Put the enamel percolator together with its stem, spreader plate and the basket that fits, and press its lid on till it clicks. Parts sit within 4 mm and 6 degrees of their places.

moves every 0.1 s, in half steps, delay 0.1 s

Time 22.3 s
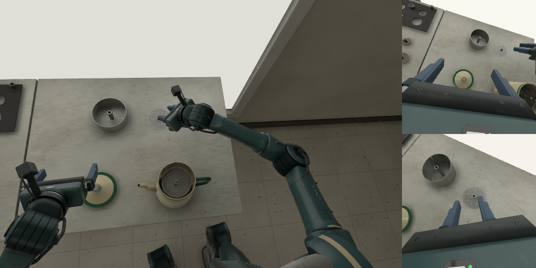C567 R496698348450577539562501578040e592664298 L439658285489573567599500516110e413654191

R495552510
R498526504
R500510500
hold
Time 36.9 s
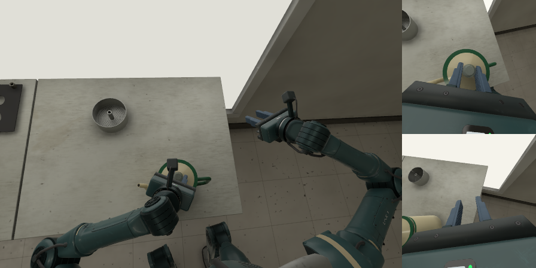C567 R564660333464574557585500553031e651645279 L509673287520581556594500466028e439669234

hold
hold
L500510500
L500520500
L500528500
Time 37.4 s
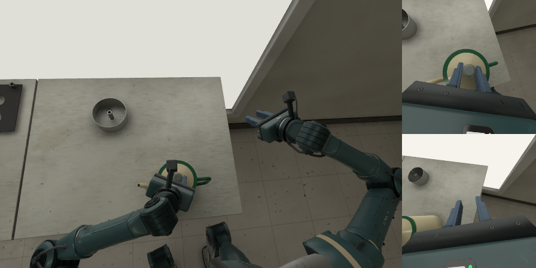C567 R564660333464574557585500553031e651645279 L509675287521580556594500465028e438670233

L500538500
L500546500
L500552500
L500552500
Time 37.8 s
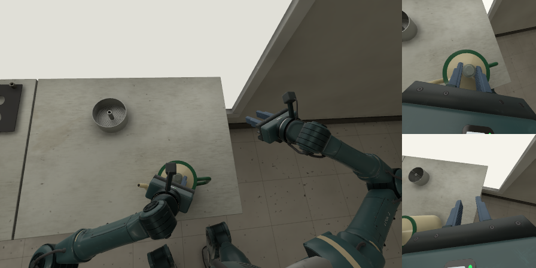C567 R564660332464573557585500553031e651645279 L509676287521578559594500466028e437671231

hold
L500502504500500500500
hold
hold
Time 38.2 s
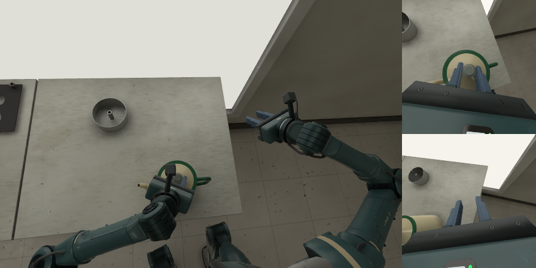C567 R564660332464573557585500553031e651645279 L509676287522577560594500465028e437671230

hold
hold
L500496500
R500502500 L500490500
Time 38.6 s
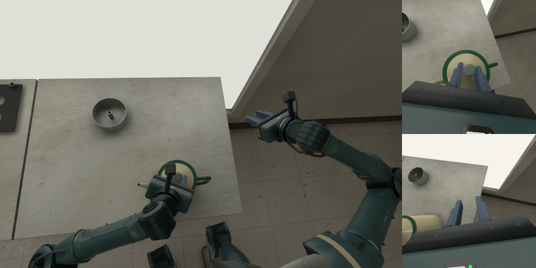C567 R564660333464574557585500553031e651645279 L509676287522577560594500465028e437671230

L500488500
hold
hold
hold
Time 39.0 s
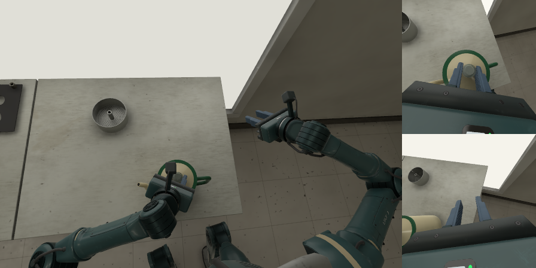C567 R564660333464574557585500553031e651645279 L509675287521578559594500465028e437671231

L500494498500500500500
hold
hold
L500500500
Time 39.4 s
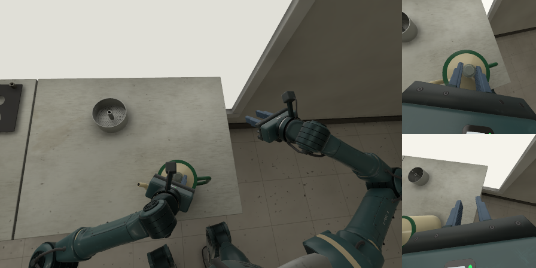C567 R564660333464574557585500553031e651645279 L509675287521578559594500465028e437671231

L500504498502500500516
hold
hold
hold
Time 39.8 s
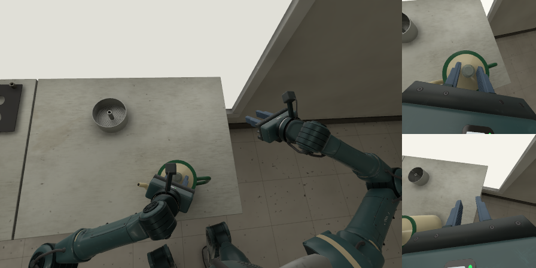C567 R564660333464574557585500553031e651645279 L509675287521577560594501465041e437671231

L500504500
hold
hold
hold
L497480490
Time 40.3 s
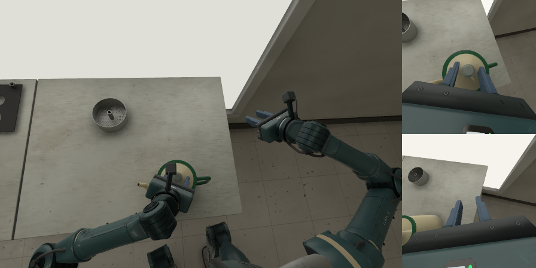C567 R564660333464574557585500553031e651645279 L509675287521577560594501465044e437671231

L490456477500500500509
L472430468
L453418463500500500515e454432493
L440420464e434412473
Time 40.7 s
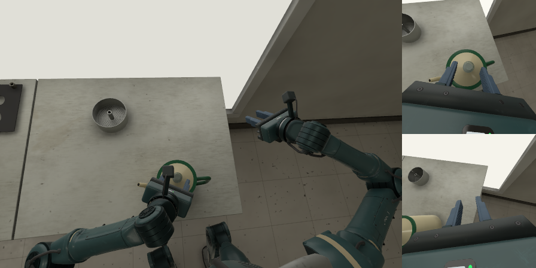C567 R564660333464574557585500553031e651645279 L507667283521577560594501465053e435667232

L438428468498500500509e433416459
L452446474e453446463
L467464484
L484482493500500500500
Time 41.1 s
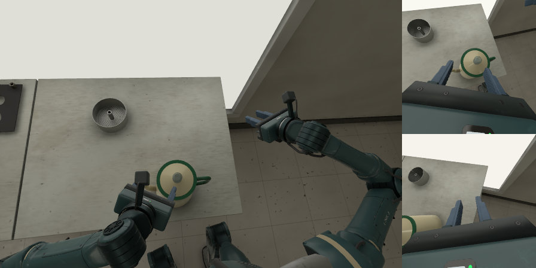C567 R564660333464574557585500553031e651645279 L495652276522577559594500465071e423651225

hold
hold
hold
hold
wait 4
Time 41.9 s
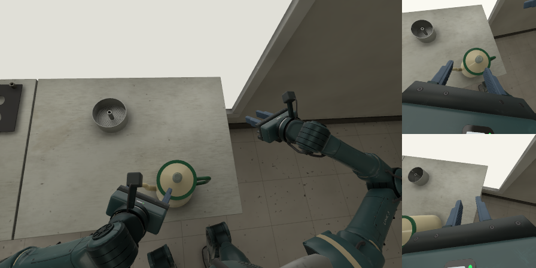C567 R564660333464574557585500553031e651645279 L493650275522577559594500465071e422650224

hold
L498500500
hold
hold
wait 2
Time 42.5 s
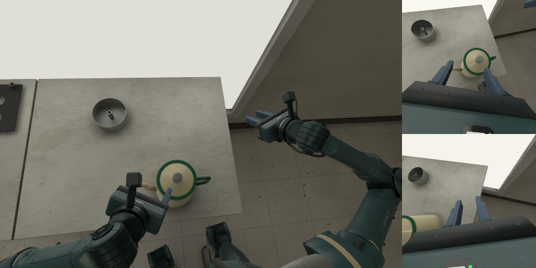C567 R564660333464574557585500553031e651645279 L493650275522577559594500465071e422650224

hold
hold
hold
hold
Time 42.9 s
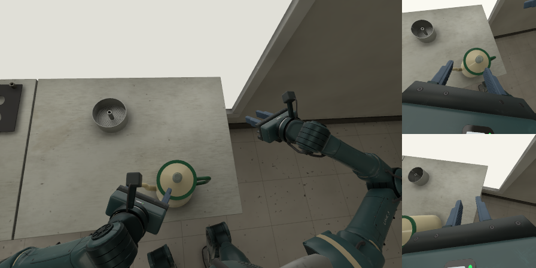C567 R564660333464574557585500553031e651645279 L493650275522577559594500465071e422650224

done
